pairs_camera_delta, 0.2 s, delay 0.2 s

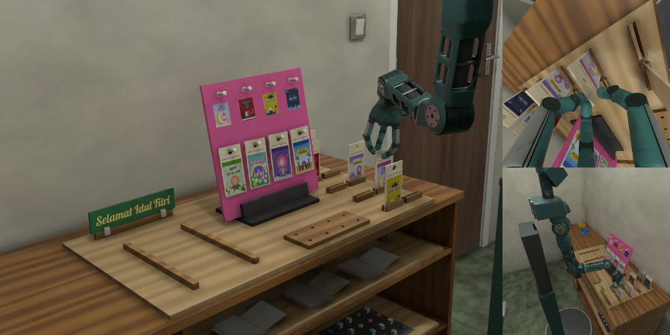R 369 -52 1855, -13 86 48, -33 42 -84, 14, tips 0 -8 152, 24 14 152, -8 4 152. Base. Camera 676, -4 -95 -30

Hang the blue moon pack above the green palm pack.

position x=+2 y=+9 z=+1 rotation rx=+0.0 ry=+0.1 rz=+0.0 grip=-1 thumb thumb_x=+0 thumb_y=+1 thumb_z=+0 index index_x=+0 index_y=+0 index_z=+0 middle middle_x=+1 middle_y=-1 middle_z=-1 | base forward=+0 left=+0 turn_left=+0.0
